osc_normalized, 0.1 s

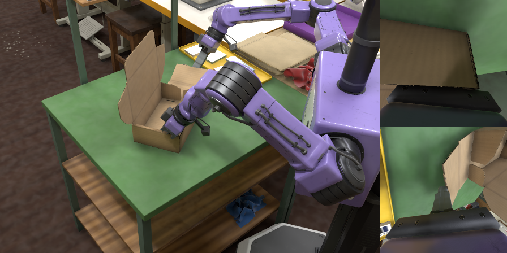R 523 -361 78, 38 41 -83, 7 88 47, 0. L 549 -1 28, 59 -1 -81, 6 100 4, 0. Base. Camera 226 894 884, 18 -74 -65, -96 -26 3

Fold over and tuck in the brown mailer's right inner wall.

[0.013, 0.084, 0.080, -0.042, 0.008, 0.000, 1.00, 0.000, 0.000, 0.000, 0.000, 0.000, 0.000, 0.99, 0.000, 0.000, 0.000]
